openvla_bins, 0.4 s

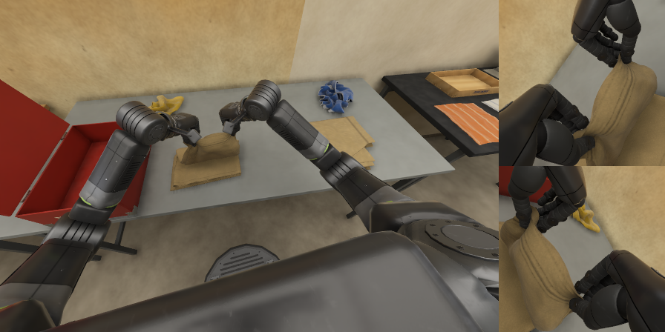R -64 -123 594, -4 44 90, -74 -61 27, 0, tips 18 40 123, 23 55 127, 3 48 126, -13 47 121, -28 49 109. L -187 -88 570, -4 45 89, -29 85 -44, 1, tips 16 -34 124, 22 -53 126, 4 -49 126, -13 -48 122, -27 -49 109. Base. Head -14 54. Camera 596, 1 -56 -83

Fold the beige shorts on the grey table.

129 133 128 133 127 129 0 128 128 128 128 128 128 128 128 128 128 128 128 128 128 128 129 133 129 133 126 129 0 128 128 128 128 128 128 128 128 128 128 128 128 128 128 128 128 128 128 128 128
